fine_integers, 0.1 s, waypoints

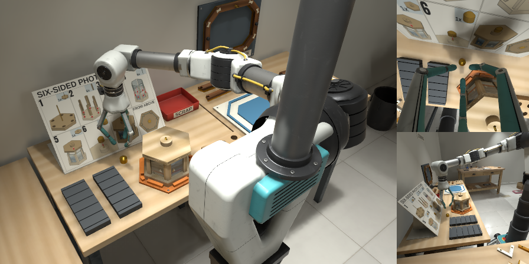R 666 -70 101, -1 0 -100, -40 -92 0, 37, tips 0 -25 200, 22 12 200, -22 12 199. Camera -220 324 937, 59 -49 -64, -62 -78 3
66603,-7014,10135,30731,-6342,-99,3716,0,-2503,19968,2179,1225,19952,-2163,1237,19924

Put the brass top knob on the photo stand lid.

66933,-6681,5520,31414,-1349,-18,3684,0,-2507,20017,2176,1244,19999,-2205,1220,19960
